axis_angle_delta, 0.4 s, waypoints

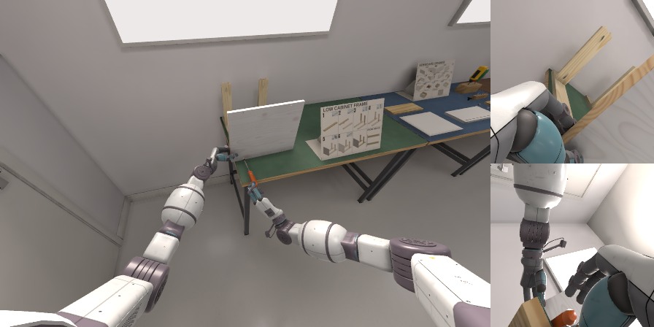R 655 -32 812, 95 32 -2, -17 54 82, 44, tips 21 26 153, 34 90 154, 9 90 154. L 859 95 861, 44 -87 -24, -89 -45 0, 12, tips 22 -42 153, 33 -74 154, 9 -75 154. Base. Head 2 46. Camera 128 3 1536, 69 3 -72, 4 -100 0

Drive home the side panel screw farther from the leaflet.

right position: -0.1 0.0 0.1; rotation: -0.95 -0.32 0.03 49.2; gripper: 4.4; thumb: 0.0 0.0 0.0; index: 0.0 0.0 0.0; middle: 0.0 0.0 0.0
left position: -0.1 -0.1 0.0; rotation: -0.39 0.09 -0.92 0.1; gripper: 0.0; thumb: 0.2 -2.4 -0.9; index: -0.2 1.7 -0.7; middle: -0.1 1.5 -0.8
base: 0.0 0.0 0.0
